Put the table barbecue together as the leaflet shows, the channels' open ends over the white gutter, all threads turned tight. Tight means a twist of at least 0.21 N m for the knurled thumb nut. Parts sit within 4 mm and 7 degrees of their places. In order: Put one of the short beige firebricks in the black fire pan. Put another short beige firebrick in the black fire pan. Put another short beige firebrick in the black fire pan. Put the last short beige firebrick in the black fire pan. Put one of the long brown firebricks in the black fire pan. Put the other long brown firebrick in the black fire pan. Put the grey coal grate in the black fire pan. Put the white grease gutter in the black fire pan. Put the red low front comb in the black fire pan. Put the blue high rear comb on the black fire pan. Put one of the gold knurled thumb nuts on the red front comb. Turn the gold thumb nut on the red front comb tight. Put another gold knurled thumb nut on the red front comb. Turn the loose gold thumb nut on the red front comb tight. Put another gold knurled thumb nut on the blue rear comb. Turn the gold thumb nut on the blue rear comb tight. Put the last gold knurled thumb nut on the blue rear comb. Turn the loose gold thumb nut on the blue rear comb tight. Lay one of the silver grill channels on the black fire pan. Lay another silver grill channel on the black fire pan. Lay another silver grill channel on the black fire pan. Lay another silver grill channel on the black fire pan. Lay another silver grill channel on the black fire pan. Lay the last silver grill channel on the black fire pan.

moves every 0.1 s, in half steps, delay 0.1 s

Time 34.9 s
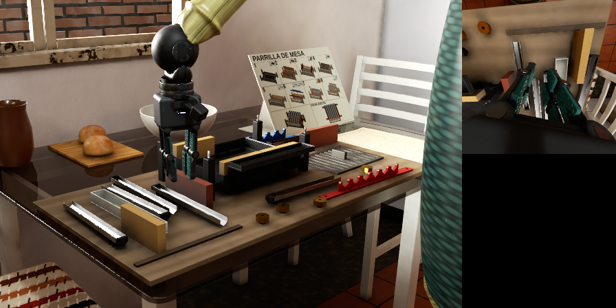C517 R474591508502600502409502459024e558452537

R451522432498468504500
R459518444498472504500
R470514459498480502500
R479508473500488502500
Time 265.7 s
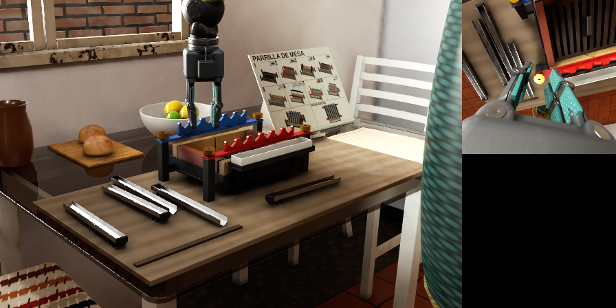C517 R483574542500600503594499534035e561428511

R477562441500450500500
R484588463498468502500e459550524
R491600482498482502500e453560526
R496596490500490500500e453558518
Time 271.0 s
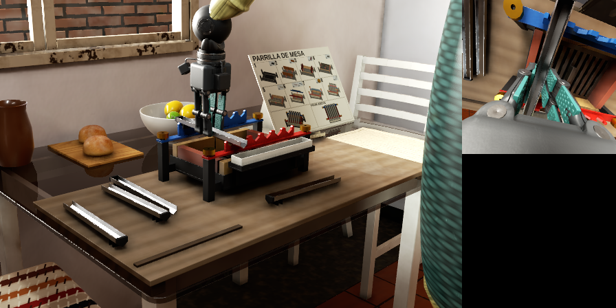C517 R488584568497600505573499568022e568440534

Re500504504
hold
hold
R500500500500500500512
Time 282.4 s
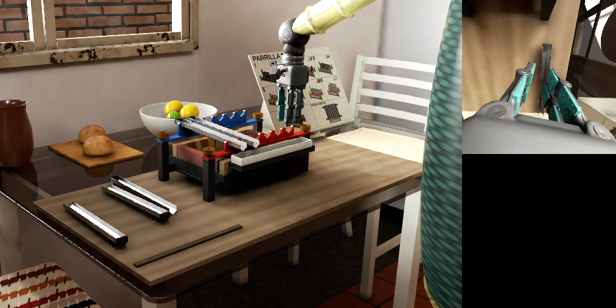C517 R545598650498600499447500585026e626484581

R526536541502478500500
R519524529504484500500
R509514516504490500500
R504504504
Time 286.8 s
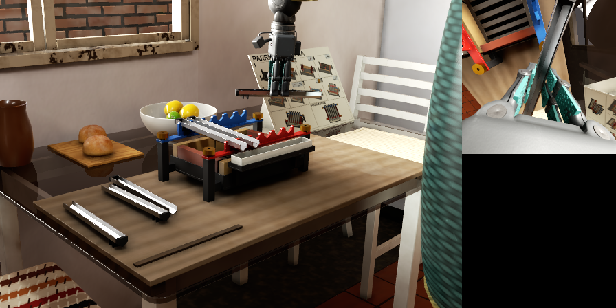C517 R532572628497600502490498599022e623458569

R448500415500546502500
R450500414500548500500
R448500413500548500500e438460457
R446500415500546502500
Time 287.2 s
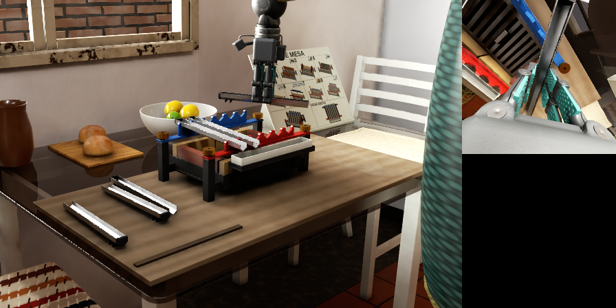C517 R520573610497600502526499597022e610448561

R448500415500546502500
R450500417500546502500
R454500426500542500500
R461498438500534500500
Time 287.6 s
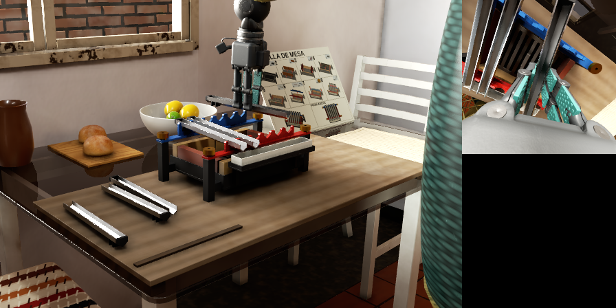C517 R509574592497600504558499582022e595439549

R474500455498524502500
R483502471498516502500
R493502486500508500500
hold
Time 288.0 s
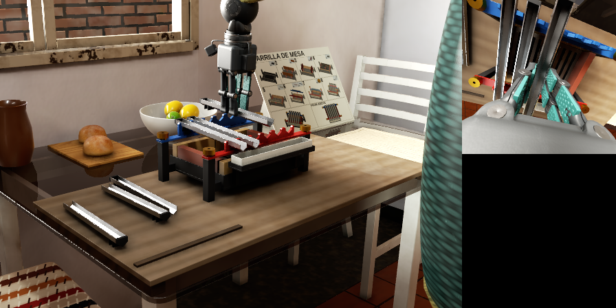C517 R502574581497600504573500568022e586436541

R500498498500500500500
R500498500
hold
hold
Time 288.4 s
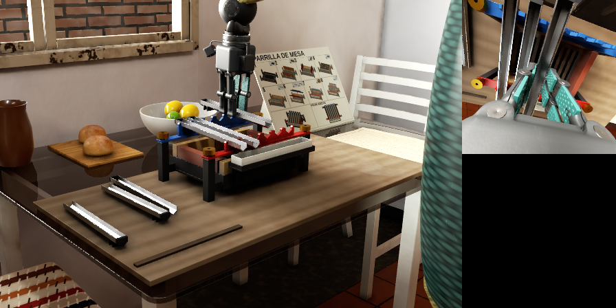C517 R502574581497600504574499567022e585436540

R500498500e506502506
hold
hold
hold
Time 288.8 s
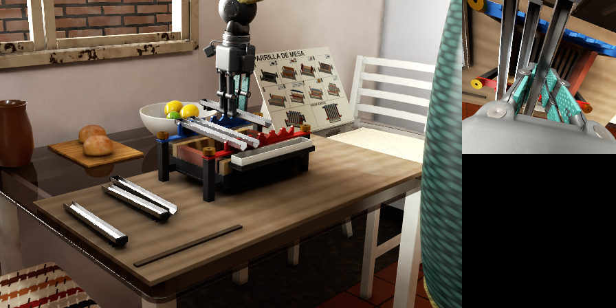C517 R502575581497600504574499567022e585436541

hold
hold
R500504500
R498508500500500502500
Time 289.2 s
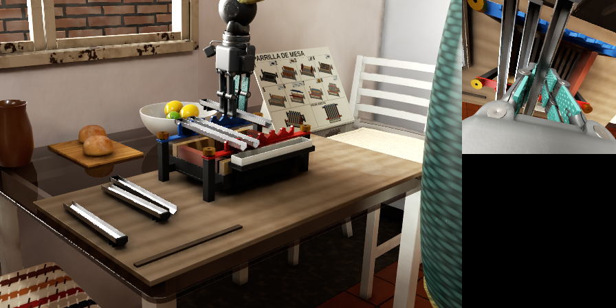C517 R502575581497600504574499567022e585436541

R498520500
R500528498
R500534498
R500530500
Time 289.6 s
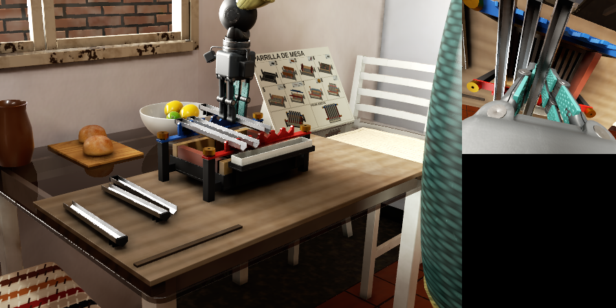C517 R502579581496600504574500568022e584438543

R500522500
R500514498
R500508498
hold
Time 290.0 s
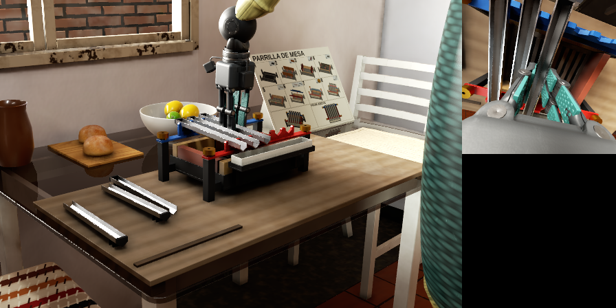C517 R502584581497600504574500568022e581441544

hold
R500502500500500500510
R500502500500500500504
R500494500
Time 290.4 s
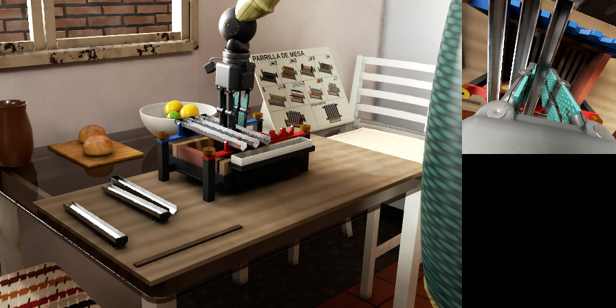C517 R502585581497600504574500568022e581441544

R498482498
R500468498
R500456498
R489462485
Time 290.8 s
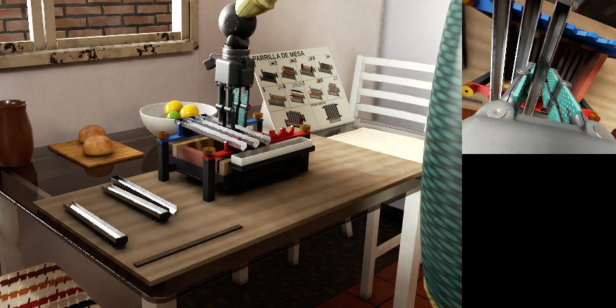C517 R502581581496600504574500568026e582439543

R466482462e481492481
R445498439498502498500e459500476
R435502429e446502467
R434502425498502498500e442502461
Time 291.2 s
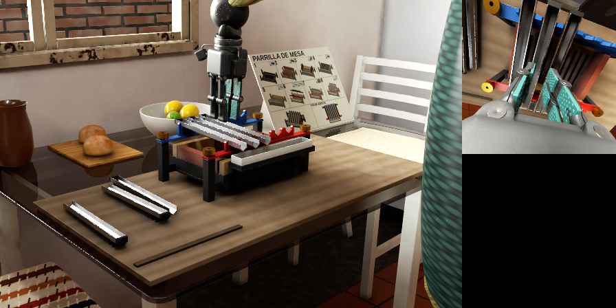C517 R495576573497600504574500567026e579437538

R434502423e442504461
R434510425e442510463
R435526427498502498500e438520467
R437536429
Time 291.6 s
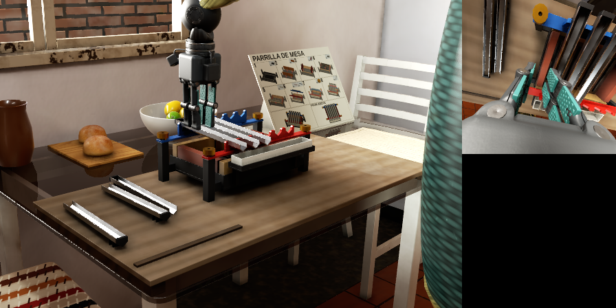C517 R481578557498600503575499567026e566437530

R437538431498502500500
R437538429498502500500
R437536431498502500500
R439538429
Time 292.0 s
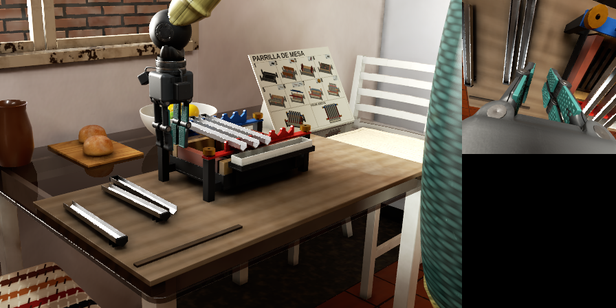C517 R467586542500600502576499565026e552444522

R437538431498502500500e446540467
R437538429e445544469
R439538429498502500500
R439538429
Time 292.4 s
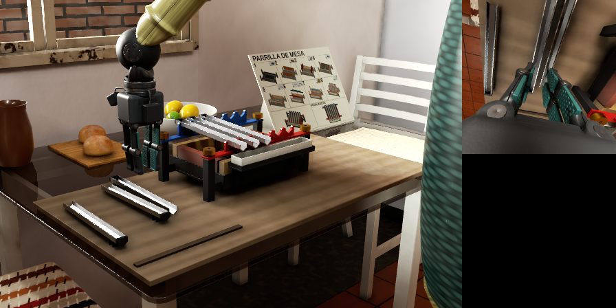C517 R453594526501600500577499564026e539453514

R439538431498500498500
R441534435
R449530443498502500500
R462524456
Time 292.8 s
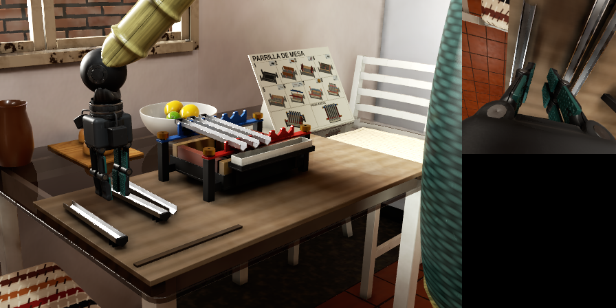C517 R440602511502600499577499564026e527463505

R473516469
R485510481
hold
hold
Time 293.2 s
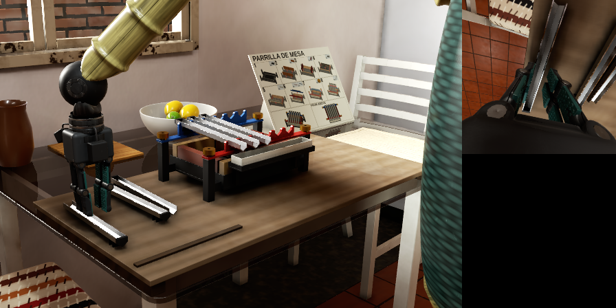C517 R433607504502600498577499563026e522468500

R500498500
hold
R500506500500500500508
R500516502
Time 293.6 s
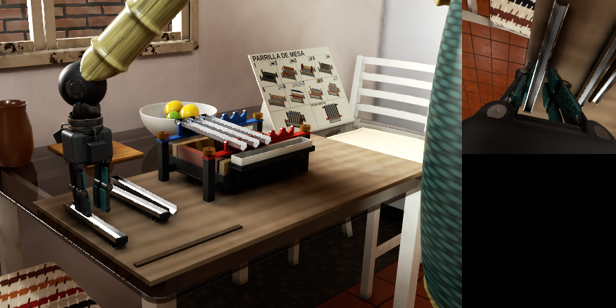C517 R433606504502600498577500563026e522468500

R500524502
R498526500
R500522500
R500516500
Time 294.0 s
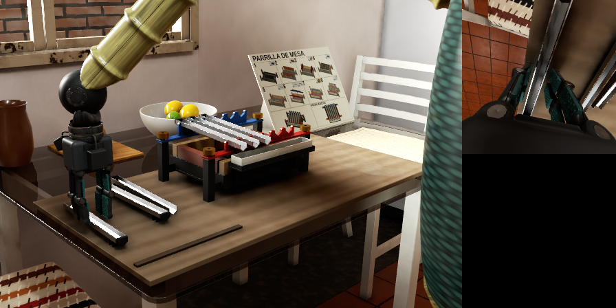C517 R433611504502600498577500563034e521471501

R500508500
hold
hold
R502500500
hold
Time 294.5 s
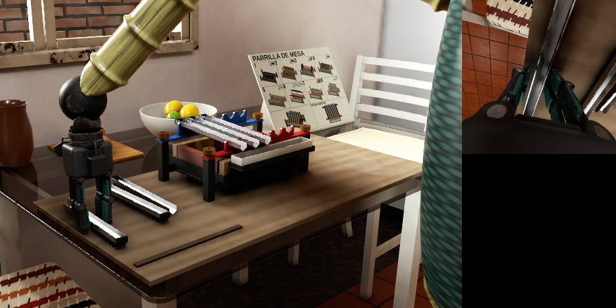C517 R433613504502600498577500563034e520473501

hold
R502500500
hold
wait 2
R500500500500500500466
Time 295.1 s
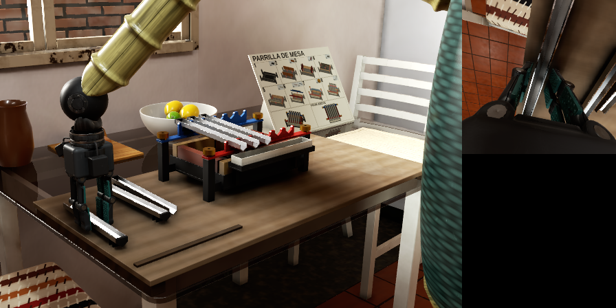C517 R434613504502600498577500563034e520473501

hold
hold
hold
R500490500e506494506
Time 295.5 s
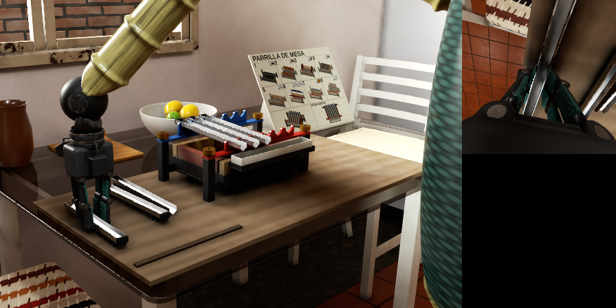C517 R434613504502600498577500563022e520473501

R500472500e512482507
R510454510500488500500
R529446529500468500500
R544442546498450500500
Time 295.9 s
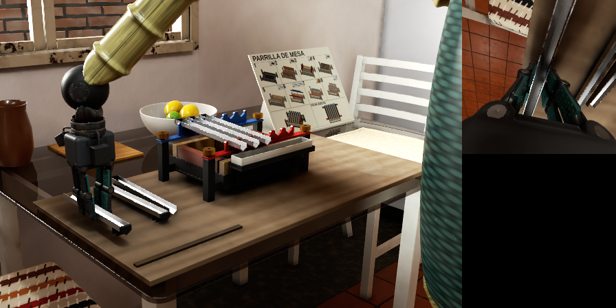C517 R436605507502600499570499572022e525467504

R551436557498440498500
R553432559500436498500
R553432559500434498500
R555432557500432498500e575464572
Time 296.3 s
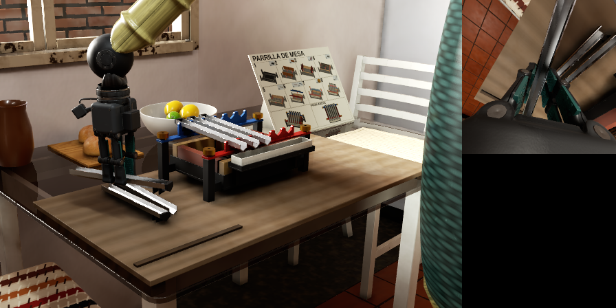C517 R446593518503600500535499594022e535459515

R555432559500434498500
R555436561500434498500
R555446559500434498500
R555460559500434498500
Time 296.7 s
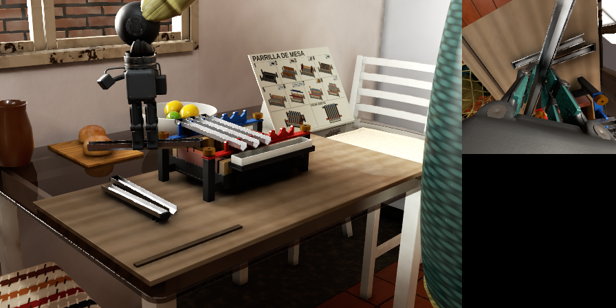C517 R460578532503600502480499598022e556450532

R553472561500434498500e571502565
R553484561500434498500
R553494559500436498500
R553496557500436498500
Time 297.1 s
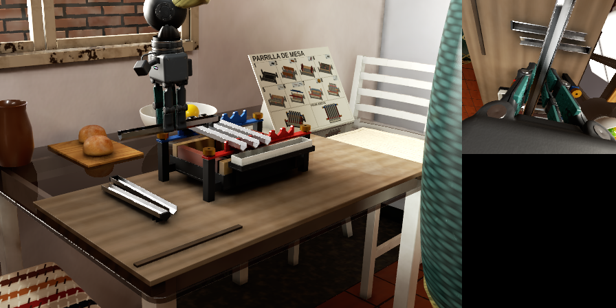C517 R470574544503600503440499580022e568450543

R555498557500434498500
R555500559500434500500e571522555
R555500559500434500500e573526556
R553498559502436500500e574526550
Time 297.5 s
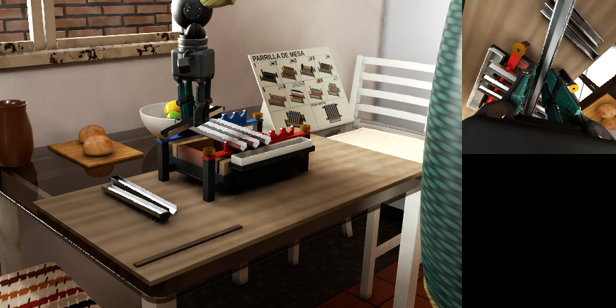C517 R482575557501600505409499541022e582453555

R553498559502436500500
R553498557500434500500
R553498559500434500500
R553500559502434500500
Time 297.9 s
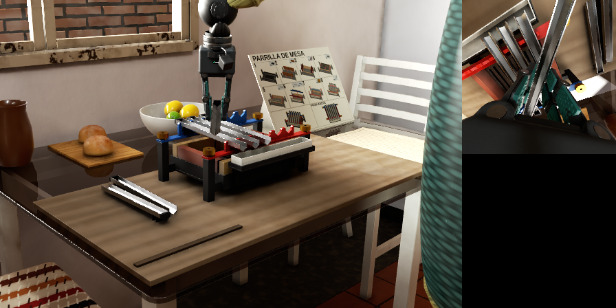C517 R493574570499600505400499493022e599459565

R553500559502434500500e574532534
R550498552502440498500e569534531
R544498546500448498500
R532500536500460500500
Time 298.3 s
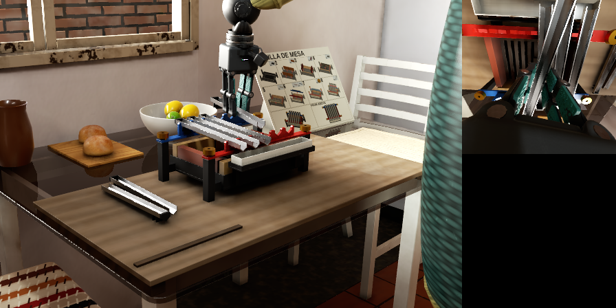C517 R505575582497600505414500448022e615466572

R523502525502470500500
R513502513502482500500
R506500504
hold
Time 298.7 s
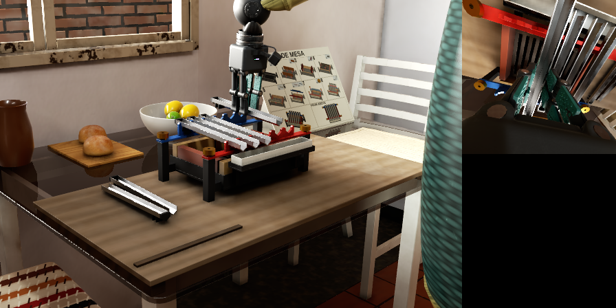C517 R509575587496600504426500433022e622470575

hold
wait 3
R498496496
hold
hold
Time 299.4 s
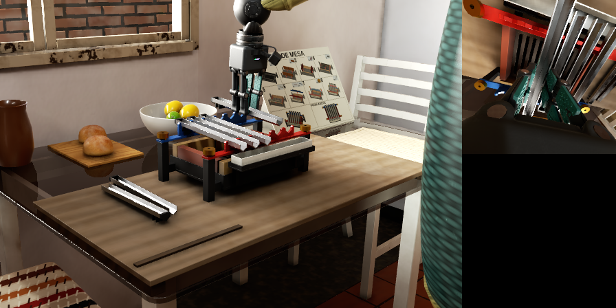C517 R509575587496600505426500433022e622469575

hold
R498502500500498500500
R498508500498498500500
R500520500
R500528498
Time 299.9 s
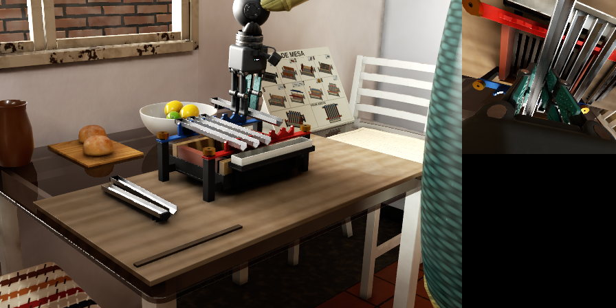C517 R509576587496600504426500432022e622470575

R500532498
R500530498
R500524498e498516506
R500516498
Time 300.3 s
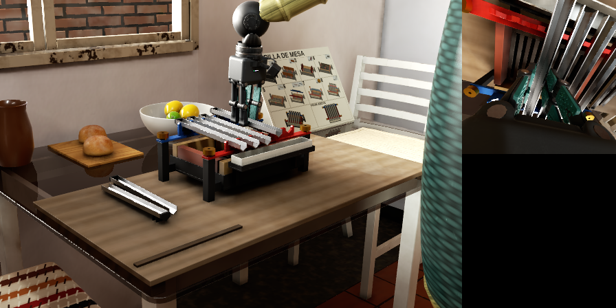C517 R509583587496600503426499432022e620472576

R500506500
R500500498500500502500
hold
hold
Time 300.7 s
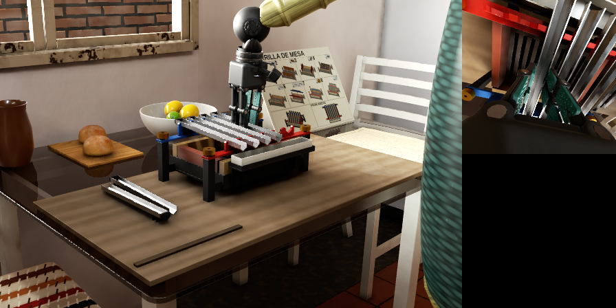C517 R509585587495600504427499432022e620474577

R498500500500500500510
R498500500500500500504
R500498498
R500488498
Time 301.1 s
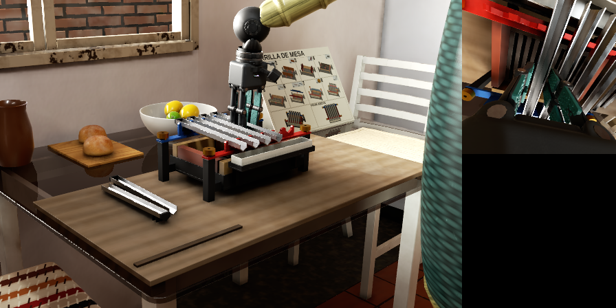C517 R509585587495600503427499432027e620474577

R500474500
R500460500
R496456494
R479472473500500498500
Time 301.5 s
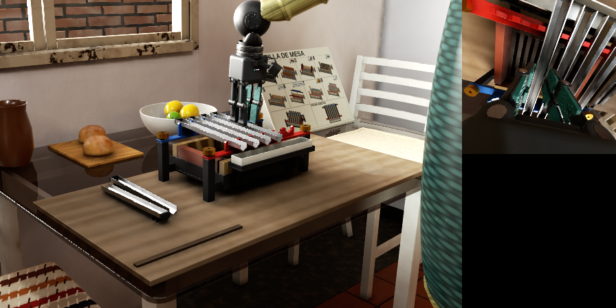C517 R509580587495600503427498432026e622472576

R456490452e454488490
R441502437498500498500e440494489
R437502429498500498500e431492485
R437502427498500498500e427490480
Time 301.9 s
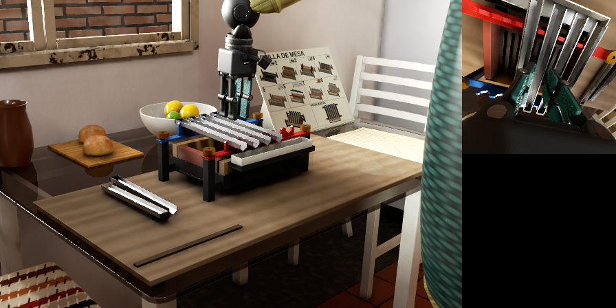C517 R501577578496600503427499432026e614469574

R437502427498502498500e427492478
R435502427e427496478
R435504427498500498500e427496476
R439512429e425502474
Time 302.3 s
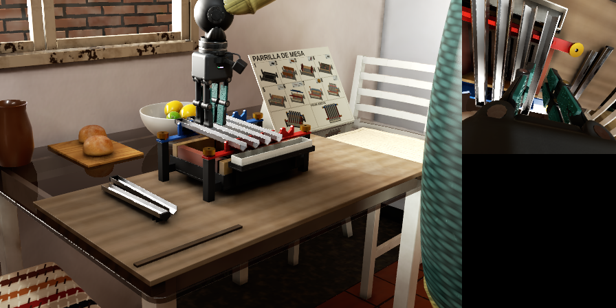C517 R487577562498600502426500433026e598467569

R439520429498500500500e427508474
R441532431498500500500e427516476
R443542435e425522474
R447552441498500500500e427530476
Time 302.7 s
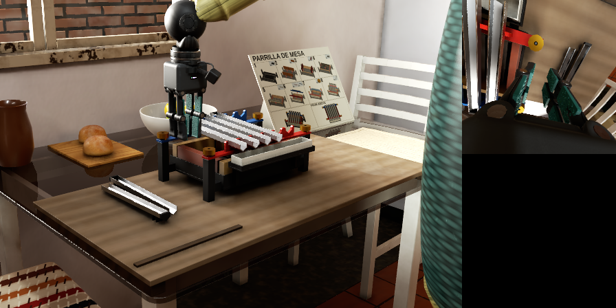C517 R472583545499600500426500433026e577470562

R453560446e431536479
R454564448498500500500e433538477
R456564448e433542475
R460558454500500500500
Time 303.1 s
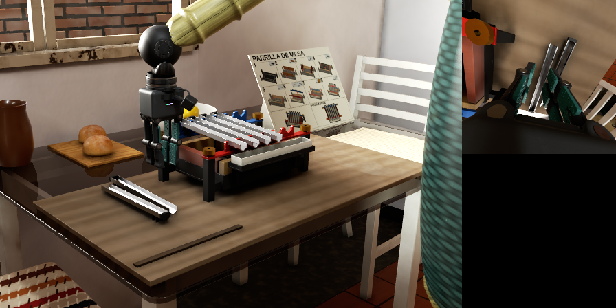C517 R463594535500600499426500433026e565476558

R468548462500500500500
R477534473
R485522481
R492510492
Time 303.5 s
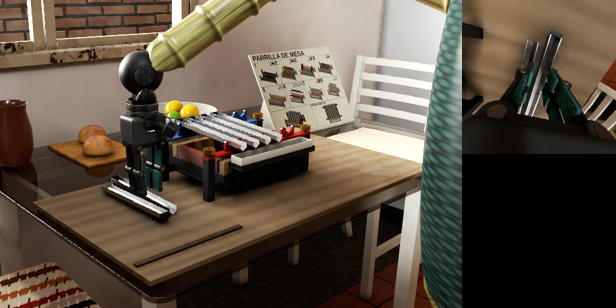C517 R455606526501600499426500433026e553484552

R498502496
hold
hold
R498512500
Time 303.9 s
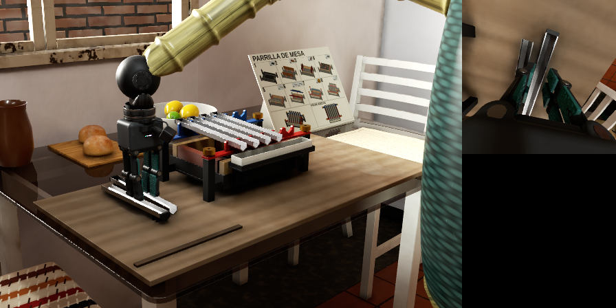C517 R455607525500600499426500433026e553484552

R498522500498502500500
R500526498
R500524500
R500518500
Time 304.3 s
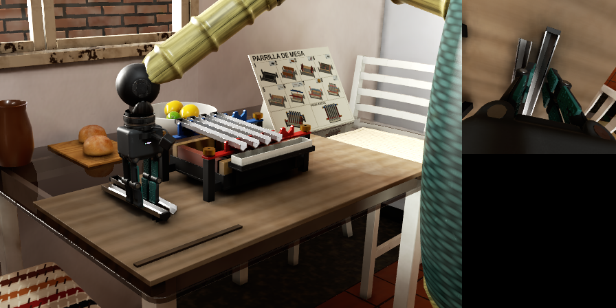C517 R455611525501600498425499433026e552486552

R500510500
R500504500
hold
hold
R500500500500500500474
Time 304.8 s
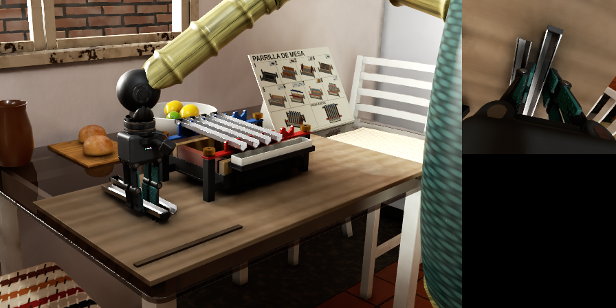C517 R455613525501600498425499433026e551488552

hold
hold
hold
R500498500
